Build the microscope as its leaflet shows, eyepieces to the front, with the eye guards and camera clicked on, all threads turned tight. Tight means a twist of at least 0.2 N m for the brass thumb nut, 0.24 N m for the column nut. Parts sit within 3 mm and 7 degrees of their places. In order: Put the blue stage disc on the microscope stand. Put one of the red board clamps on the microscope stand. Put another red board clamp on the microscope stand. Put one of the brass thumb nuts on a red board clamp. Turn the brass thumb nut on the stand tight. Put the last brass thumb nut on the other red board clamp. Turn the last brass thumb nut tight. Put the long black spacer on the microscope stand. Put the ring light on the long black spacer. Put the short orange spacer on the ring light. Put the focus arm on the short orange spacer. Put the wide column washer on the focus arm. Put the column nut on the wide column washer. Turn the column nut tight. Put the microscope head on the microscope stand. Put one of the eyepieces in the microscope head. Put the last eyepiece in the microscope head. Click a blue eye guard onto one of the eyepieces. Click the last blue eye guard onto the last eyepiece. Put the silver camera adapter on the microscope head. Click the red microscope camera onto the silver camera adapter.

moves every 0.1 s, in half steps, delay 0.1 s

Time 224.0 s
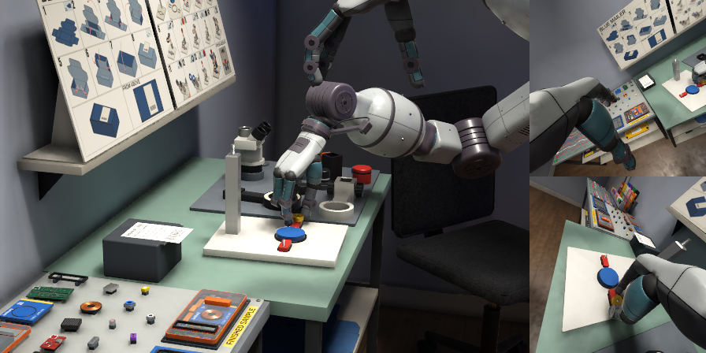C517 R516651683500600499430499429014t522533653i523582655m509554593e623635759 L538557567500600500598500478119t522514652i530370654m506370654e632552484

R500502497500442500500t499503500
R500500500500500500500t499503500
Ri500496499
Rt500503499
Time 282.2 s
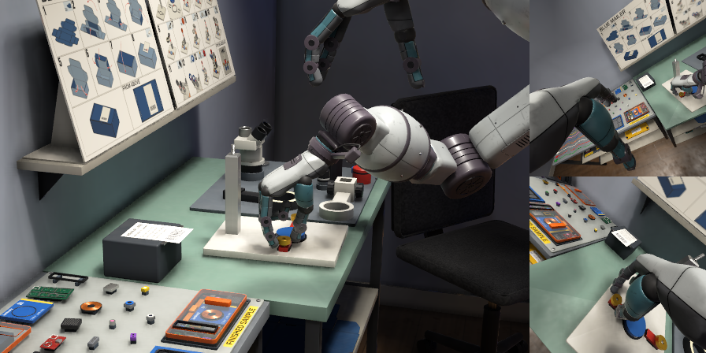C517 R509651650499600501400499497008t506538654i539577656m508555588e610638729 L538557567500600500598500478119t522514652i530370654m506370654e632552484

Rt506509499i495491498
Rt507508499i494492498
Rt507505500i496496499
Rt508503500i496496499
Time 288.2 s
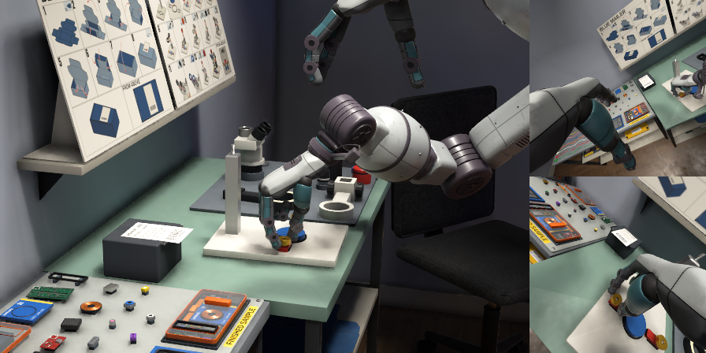C517 R509651650499600501400499497000t503543653i541573655m508555588e610638729 L538557567500600500598500478119t522514652i530370654m506370654e632552484

Rt508504500i496495499
Ri496496499
Rt509503500i496496498
Rt509503499i494497498
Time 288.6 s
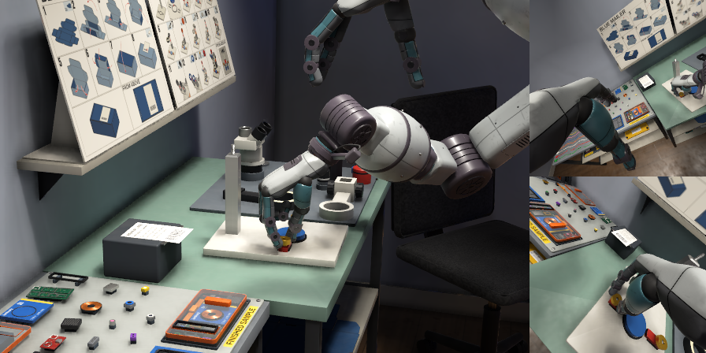C517 R509651650499600501400499497000t506545653i538571655m508555588e610638729 L538557567500600500598500478119t522514652i530370654m506370654e632552484

Rt511503499i494497498
Rt512504498i493496498
Rt511505498i493495498
Rt511506498i494494498
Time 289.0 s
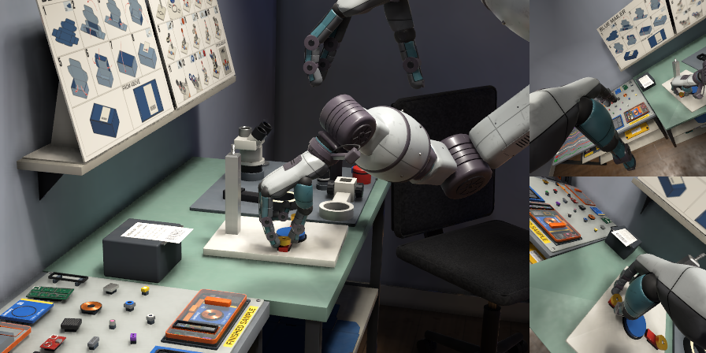C517 R509651650499600501400499497005t513540654i531576656m508555588e610638729 L537557567500600500598500478119t522514652i530370654m506370654e632552484

Ri496493498
Rt504499500i498501500
Rt501496500i499504500
Rt500496499i501504499
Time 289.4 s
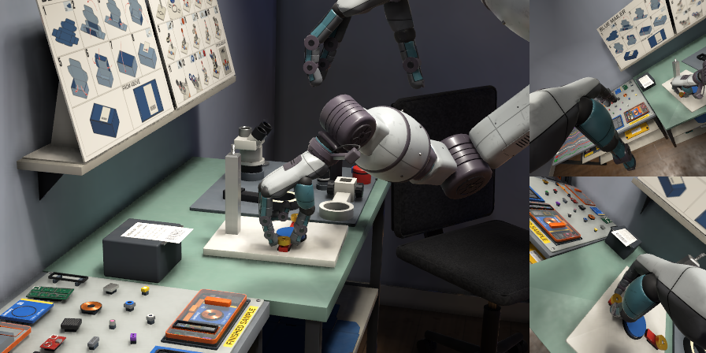C517 R509651650499600501400499497009t521537654i524579656m508555588e610638729 L537557567500600500598500478119t522514652i530370654m506370654e632552484

Rt494498499i505502499
Rt488502500i512498500
Rt484507500i515493500
Rt487509500i512492500
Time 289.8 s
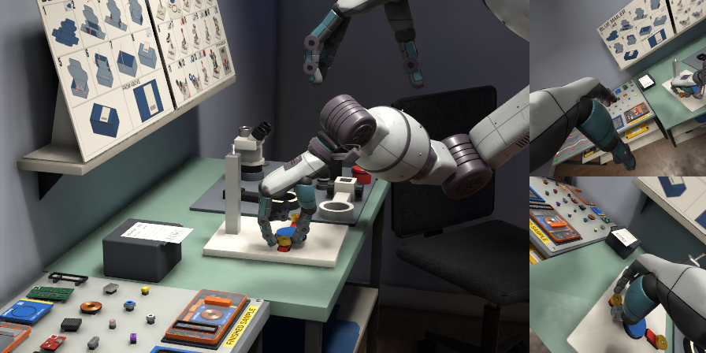C517 R509651650499600501400499497014t515534653i530582655m508555588e610638729 L538557567500600500598500478119t522514652i530370654m506370654e632552484

Rt495509500i504492500
Rt503509500i498492499
Rt508509499i495491498
Rt508505500i495494498
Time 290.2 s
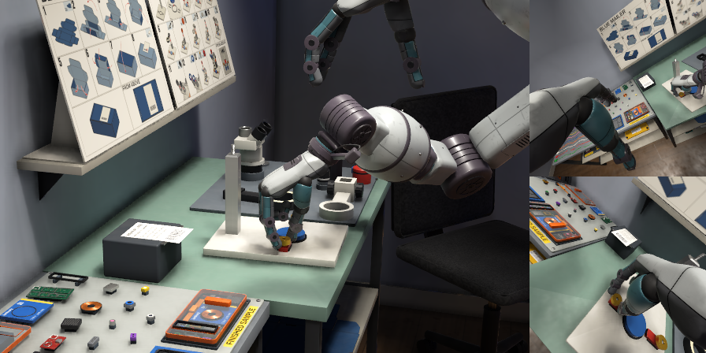C517 R509651650499600501400499497000t504545653i540571655m508555588e610638729 L538557567500600500598500478119t522514652i530370654m506370654e632552484

hold
Rt508503500i496496499
Rt509503499i495496498
Rt511503499i494497498
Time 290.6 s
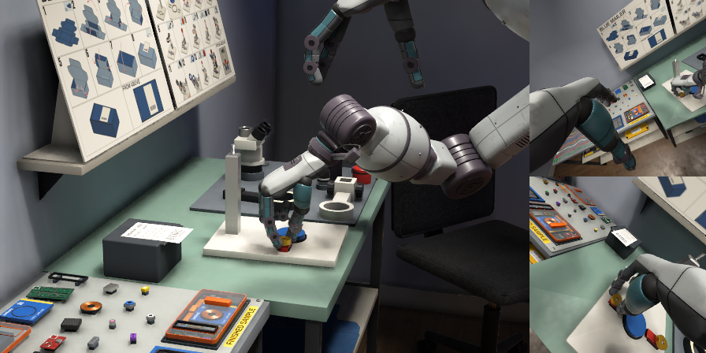C517 R509651650499600501400499497000t507544653i537572655m508555588e610638729 L538557567500600500598500478119t522514652i530370654m506370654e632552484

Rt511503498i493496497
Rt512505498i493495498
Rt511506498i494494498
Rt509507498i495493498
